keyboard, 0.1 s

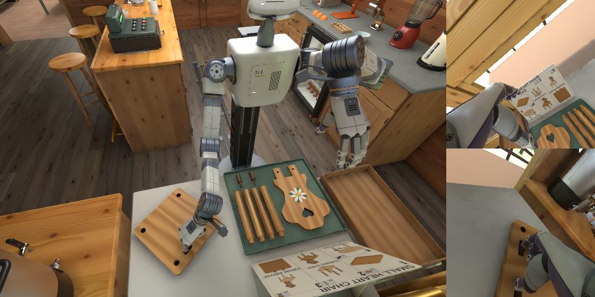R -122 890 266, 1 100 0, -80 1 -61, 36, tips 4 11 123, 18 81 126, 6 43 73, -10 41 64, -21 39 58. L 276 415 360, 0 100 0, -23 0 97, 96, tips 15 12 123, 21 -106 124, 4 -106 125, -13 -107 122, -28 -104 102. Base. Camera 916, 0 76 65, 100 1 0

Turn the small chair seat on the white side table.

R> a8 s4 e4
